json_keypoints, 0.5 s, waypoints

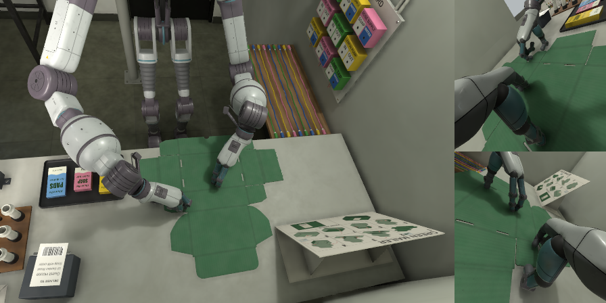R 791 -48 4, 3 9 -99, 36 93 10, 32, tips 24 22 135, 24 94 136, 8 54 93. L 670 167 20, 3 -1 -100, -81 59 -3, 119, tips 22 13 151, 30 -129 154, 6 -132 154. Base. Camera 1132 -73 1005, -46 23 -86, 19 97 16
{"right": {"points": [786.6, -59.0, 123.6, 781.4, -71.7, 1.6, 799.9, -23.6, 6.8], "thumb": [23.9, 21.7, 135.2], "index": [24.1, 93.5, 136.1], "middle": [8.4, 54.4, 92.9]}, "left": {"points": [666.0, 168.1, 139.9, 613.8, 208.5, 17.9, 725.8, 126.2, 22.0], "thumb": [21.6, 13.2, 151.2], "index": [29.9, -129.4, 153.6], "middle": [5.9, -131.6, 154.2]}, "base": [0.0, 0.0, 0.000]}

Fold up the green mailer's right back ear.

{"right": {"points": [788.9, -51.7, 138.9, 783.6, -62.7, 17.0, 801.5, -17.1, 22.1], "thumb": [24.9, 25.7, 133.2], "index": [24.1, 93.7, 136.2], "middle": [9.2, 54.4, 92.2]}, "left": {"points": [668.5, 167.7, 125.4, 617.8, 205.0, 4.7, 721.7, 129.1, 6.2], "thumb": [25.2, 8.9, 152.1], "index": [29.9, -128.8, 153.5], "middle": [5.9, -127.6, 155.3]}, "base": [0.4, 0.1, 0.000]}
